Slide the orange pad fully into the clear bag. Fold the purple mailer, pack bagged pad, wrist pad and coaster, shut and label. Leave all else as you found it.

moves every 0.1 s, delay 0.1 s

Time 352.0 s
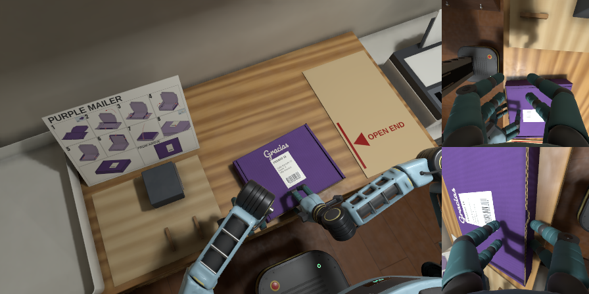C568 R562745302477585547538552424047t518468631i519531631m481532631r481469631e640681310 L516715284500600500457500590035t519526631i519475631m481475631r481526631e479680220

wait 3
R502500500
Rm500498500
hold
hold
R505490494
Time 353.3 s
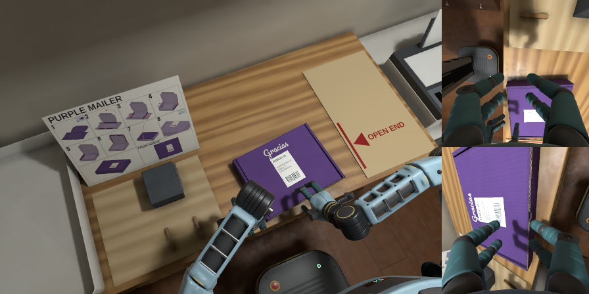C568 R567732302476585547538553424047t518468631i519532631m481531631r481469631e646676310 L516715284500600500457500590035t519526631i519475631m481475631r481526631e479680220

R548473536493498496500
R552479540491497495500
R555482542491497495500e561511488
R555484543491498495500e554510485
R555484543491498494500
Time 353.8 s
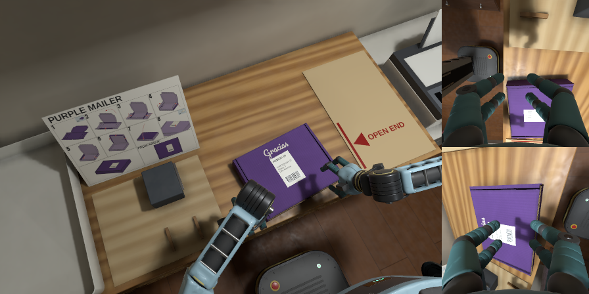C568 R587722317480591537543542420047t518468631i519532631m481532631r481469631e672677307 L516715284500600500457500590035t519526631i519475631m481475631r481526631e479680220

R555484544491497494500
R555484543491497494500
R553485541492497495500
R538489528
R521494515497499498500
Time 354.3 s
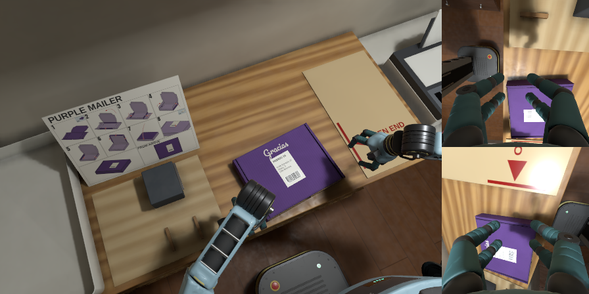C568 R610715335485596523549528418047t518468631i519532631m481532631r481469631e688682301 L516715284500600500457500590035t519526631i519475631m481475631r481526631e479680220

hold
hold
hold
hold
hold
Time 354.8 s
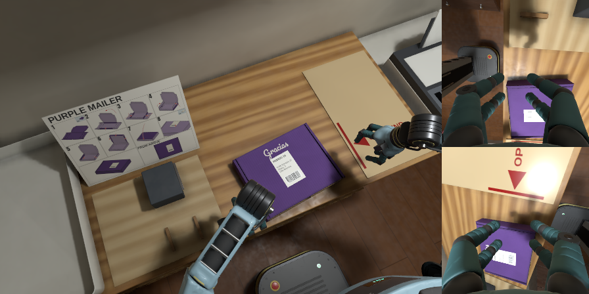C568 R613715337486597522550526417047t518468631i519532631m481532631r481469631e690683300 L516715284500600500457500590035t519526631i519475631m481475631r481526631e479680220

hold
hold
hold
hold
hold
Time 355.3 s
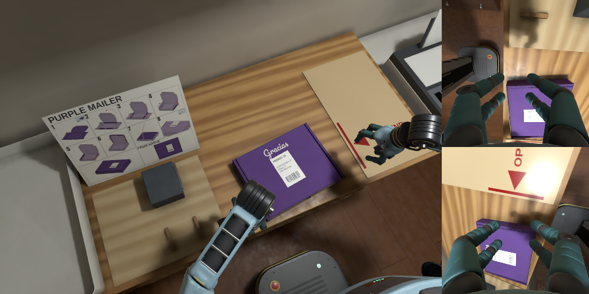C568 R613715337486597522550526417047t518468631i519532631m481532631r481469631e690683300 L516715284500600500457500590035t519526631i519475631m481475631r481526631e479680220

done
